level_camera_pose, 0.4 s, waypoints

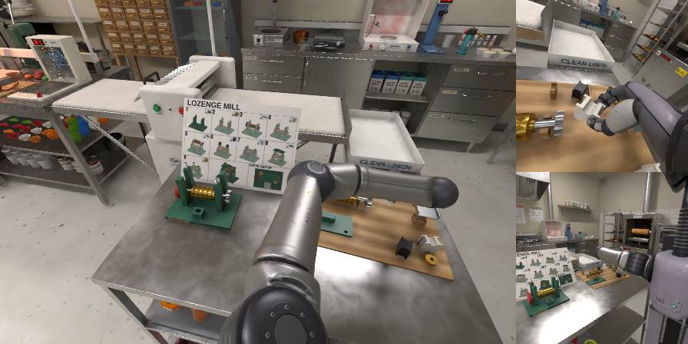R 413 512 494, -28 88 38, 80 0 60, 22, tips 13 21 104, 20 56 105, 5 56 105, -8 35 47. Base. Head -78 40. Camera 602, 0 64 76, 100 0 0
R603628373472588538580500560022t500500500i500500500m500500500r500500500 B500500500 E500500

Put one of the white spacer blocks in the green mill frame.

R588613374477588542588500547006t503529489i498486496m499485494
